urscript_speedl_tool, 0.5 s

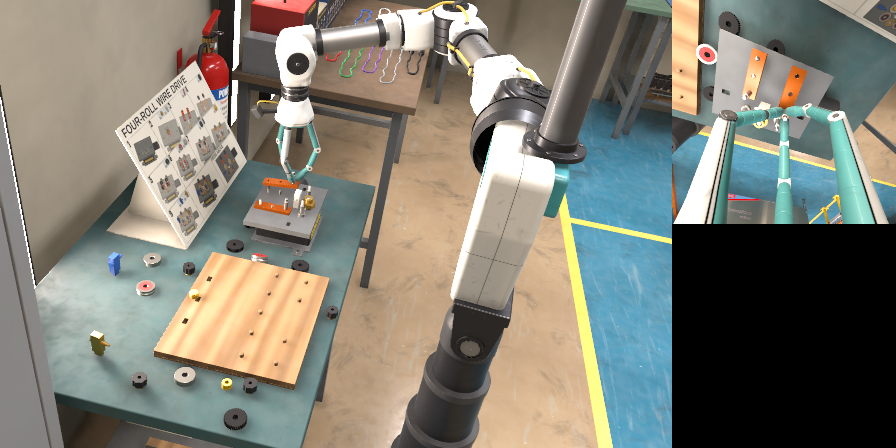R -2 792 1311, 7 100 1, 35 -3 94, 4, tips 0 -7 198, 7 5 199, -8 5 199. Camera 918, 7 57 82, 99 -12 0

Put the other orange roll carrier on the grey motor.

speedl(in_tool([0.000, 0.000, 0.004, 0.01, 0.01, 0.04]), a=5)
rq_move(240)
set_thumb([0.000, 0.000, 0.000])
set_index([0.000, 0.000, 0.000])
set_middle([0.000, 0.000, 0.000])
